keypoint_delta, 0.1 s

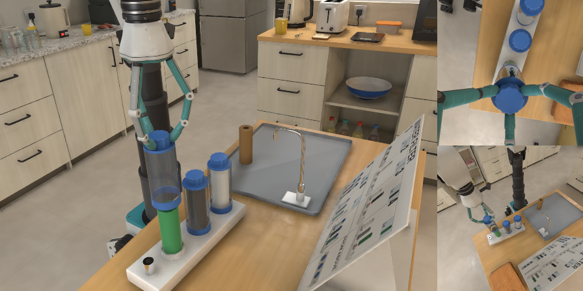R -118 295 575, 0 100 0, 66 0 -75, 35, tips 0 -25 199, 20 12 199, -21 11 199. Base. Camera 609, -2 48 88, 100 3 0

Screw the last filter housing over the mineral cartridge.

R500512500509501488490501511t500510498i487492495m513491495 B500500500
